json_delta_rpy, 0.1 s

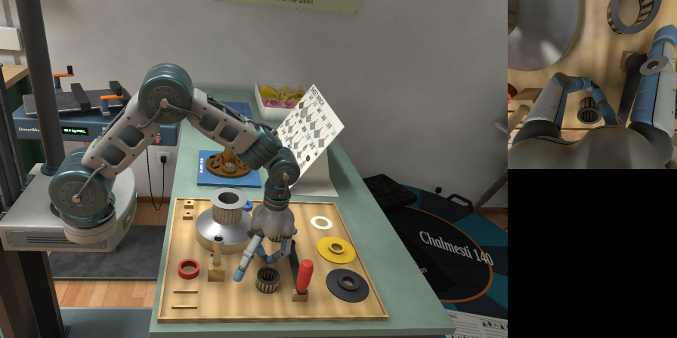R 539 -138 884, 0 0 -100, 72 -69 0, 10, tips 0 -17 158, 119 0 143, 0 12 158, -114 0 146. Base. Camera 374 -851 1550, 13 86 -50, 99 -9 10

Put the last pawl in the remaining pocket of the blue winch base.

{"arm": {"position": {"x": 0.1, "y": 0.8, "z": 6.4}, "grip": 0.00}}
